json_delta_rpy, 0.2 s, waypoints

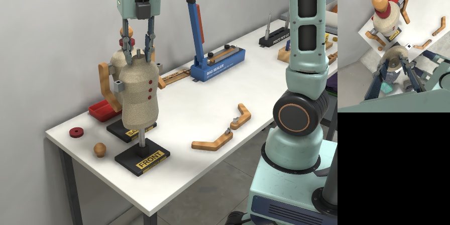R 462 -5 355, 9 -10 -99, -75 -66 0, 40. Camera 28 842 799, 31 -77 -55, -92 -38 1

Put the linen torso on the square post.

{"arm": {"position": {"x": -1.1, "y": 0.1, "z": -5.0}, "grip": 0.22}}
